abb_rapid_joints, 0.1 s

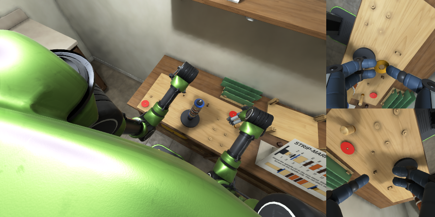R joints 2 -1 121 -6 -78 -151, 515 -222 233, 11 21 -97, -89 46 0, 42, tips 0 -30 129, 12 29 131, -12 29 131. L joints -16 8 120 -23 -94 -151, 516 142 283, 0 0 -100, 93 37 0, 17, tips 0 18 129, 12 -16 130, -12 -16 130. Torso joints 759. Base. Camera 85 29 931, 35 20 -91, 50 -87 0
T_ROB_R: MoveAbsJ [2.4,-1.4,120.8,-6.5,-77.7,-150.9], vmax, fine, tool0;
T_ROB_R: g_MoveTo 41.9;
T_ROB_R: Set_thumb [0.0,-29.8,129.5];
T_ROB_R: Set_index [11.5,29.1,130.8];
T_ROB_R: Set_middle [-11.5,29.2,130.8];
T_ROB_L: MoveAbsJ [-16.1,8.1,120.0,-23.4,-94.2,-151.2], vmax, fine, tool0;
T_ROB_L: g_MoveTo 17.0;
T_ROB_L: Set_thumb [0.0,18.5,128.7];
T_ROB_L: Set_index [11.5,-15.6,130.4];
T_ROB_L: Set_middle [-11.5,-15.7,130.4];
Set_torso [759.1];
Set_base [0.0,0.0,0.0];

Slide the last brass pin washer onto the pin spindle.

T_ROB_R: MoveAbsJ [11.7,2.0,111.0,-0.6,-69.9,-154.7], vmax, fine, tool0;
T_ROB_R: g_MoveTo 42.2;
T_ROB_R: Set_index [11.5,29.2,130.7];
T_ROB_R: Set_middle [-11.5,29.3,130.8];
T_ROB_L: MoveAbsJ [-24.2,11.7,123.7,-25.5,-102.1,-152.1], vmax, fine, tool0;
T_ROB_L: g_MoveTo 2.0;
T_ROB_L: Set_thumb [0.0,13.4,126.4];
T_ROB_L: Set_index [11.5,-11.8,128.0];
T_ROB_L: Set_middle [-11.5,-11.8,128.1];
Set_base [-0.1,0.1,0.0];
